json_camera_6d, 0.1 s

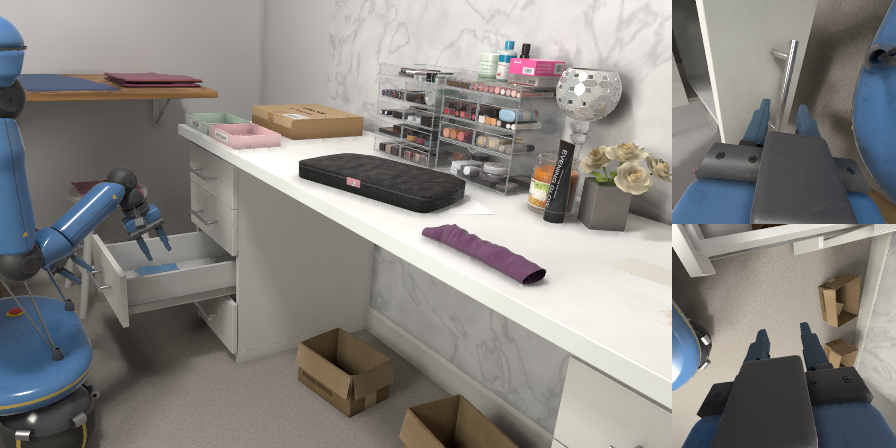R -493 73 1659, 27 83 49, 81 -47 35, 45. L -781 155 1849, 56 58 59, -64 76 -13, 39. Base. Camera 1126, 6 -94 -32
{"right": {"position": [-0.493, 0.073, 1.659], "rotation": [-0.521, -0.305, 0.797, 0.810, -0.470, 0.350], "gripper": 0.045}, "left": {"position": [-0.781, 0.155, 1.849], "rotation": [0.521, 0.301, -0.799, -0.642, 0.755, -0.134], "gripper": 0.039}, "base": [0.000, 0.000, 0.000]}

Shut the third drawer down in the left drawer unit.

{"right": {"position": [-0.493, 0.074, 1.659], "rotation": [-0.521, -0.305, 0.797, 0.810, -0.470, 0.350], "gripper": 0.045}, "left": {"position": [-0.765, 0.170, 1.866], "rotation": [0.522, 0.307, -0.796, -0.643, 0.754, -0.130], "gripper": 0.036}, "base": [0.000, 0.000, 0.000]}
